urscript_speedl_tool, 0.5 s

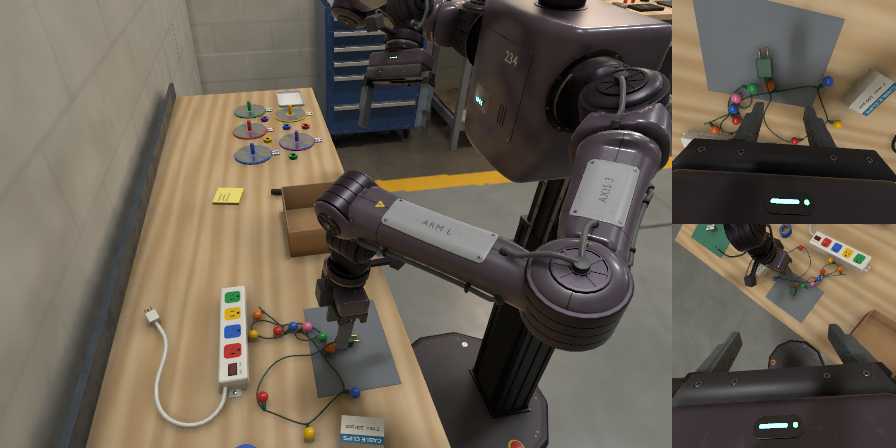R 99 346 753, -16 82 -56, -77 25 58, 110. L 2 625 509, -12 99 -2, 28 1 -96, 50. Camera 729, 0 61 79, 100 0 0

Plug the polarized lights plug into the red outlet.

speedl(in_tool([-0.001, 0.001, -0.001, 0.00, 0.00, 0.00]), a=5) # right
rq_move(0) # right
speedl(in_tool([0.042, -0.040, 0.040, -0.02, 0.18, -0.14]), a=5) # left
rq_move(139) # left
